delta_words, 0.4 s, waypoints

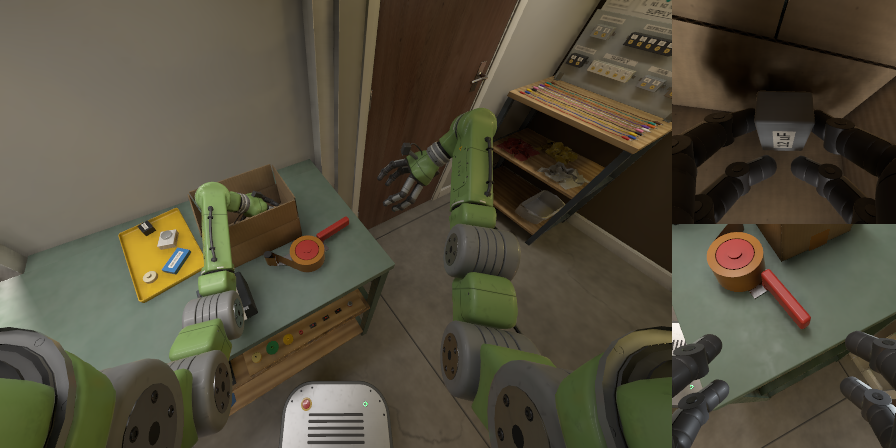R 151 501 513, -64 77 -3, -5 -1 100, 85, tips 19 -50 147, 18 50 146, -18 50 146, -18 -50 146. L -211 653 571, 44 76 48, -72 -2 70, 30, tips 18 22 147, 18 -23 146, -18 -13 144, -18 13 144. Base. Head 0 52. Camera 1564, 0 79 62, 100 0 0

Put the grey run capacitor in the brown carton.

R left 1 down 2 away 4 tipaway 0 open 1t500500500i500500500m500500500r500500500 L up 1 near 2 tipnear 2 open 2t500501500i500499500m500503498r500498499 B500500499 E499500
